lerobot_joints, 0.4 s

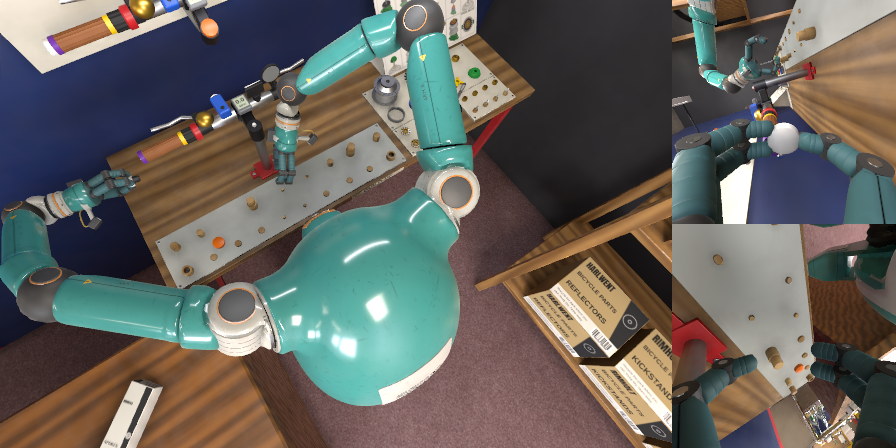R joints 133 51 -117 107 -27 45 61, 381 4 106, -31 44 -84, -88 20 43, 53, tips 0 -36 133, 12 35 134, -12 35 134. L joints 94 77 -107 55 16 95 45, 530 325 163, -2 -98 -18, 32 17 -93, 22, tips 0 21 129, 12 -17 130, -12 -18 130. Torso joints 441. Base. Camera -67 134 932, 28 -21 -94, -54 -84 3
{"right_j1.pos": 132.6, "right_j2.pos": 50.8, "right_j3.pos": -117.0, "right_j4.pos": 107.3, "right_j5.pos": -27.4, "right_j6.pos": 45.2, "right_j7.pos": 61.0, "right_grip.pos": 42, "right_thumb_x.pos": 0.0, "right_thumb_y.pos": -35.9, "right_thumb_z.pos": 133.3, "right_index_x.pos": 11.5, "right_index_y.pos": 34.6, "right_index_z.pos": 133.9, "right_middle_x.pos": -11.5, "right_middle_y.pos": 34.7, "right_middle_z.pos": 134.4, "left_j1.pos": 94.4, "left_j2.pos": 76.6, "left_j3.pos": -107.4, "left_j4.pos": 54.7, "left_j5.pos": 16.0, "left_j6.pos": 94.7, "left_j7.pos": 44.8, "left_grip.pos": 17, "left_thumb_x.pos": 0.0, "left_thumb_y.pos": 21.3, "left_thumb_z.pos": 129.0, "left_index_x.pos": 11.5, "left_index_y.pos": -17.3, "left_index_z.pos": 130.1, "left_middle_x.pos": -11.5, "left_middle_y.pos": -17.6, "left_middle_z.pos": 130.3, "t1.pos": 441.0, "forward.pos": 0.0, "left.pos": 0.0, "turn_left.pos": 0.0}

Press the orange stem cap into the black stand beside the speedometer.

{"right_j1.pos": 139.7, "right_j2.pos": 26.4, "right_j3.pos": -116.2, "right_j4.pos": 97.3, "right_j5.pos": -32.5, "right_j6.pos": 44.2, "right_j7.pos": 69.2, "right_grip.pos": 42, "right_thumb_x.pos": 0.0, "right_thumb_y.pos": -35.9, "right_thumb_z.pos": 133.3, "right_index_x.pos": 11.5, "right_index_y.pos": 34.6, "right_index_z.pos": 134.6, "right_middle_x.pos": -11.5, "right_middle_y.pos": 34.7, "right_middle_z.pos": 134.5, "left_j1.pos": 89.6, "left_j2.pos": 72.1, "left_j3.pos": -103.7, "left_j4.pos": 47.9, "left_j5.pos": 27.7, "left_j6.pos": 96.5, "left_j7.pos": 52.7, "left_grip.pos": 5, "left_thumb_x.pos": 0.0, "left_thumb_y.pos": 10.3, "left_thumb_z.pos": 124.0, "left_index_x.pos": 11.5, "left_index_y.pos": -7.6, "left_index_z.pos": 125.3, "left_middle_x.pos": -11.5, "left_middle_y.pos": -7.8, "left_middle_z.pos": 125.5, "t1.pos": 441.0, "forward.pos": 0.0, "left.pos": 0.2, "turn_left.pos": 0.0}
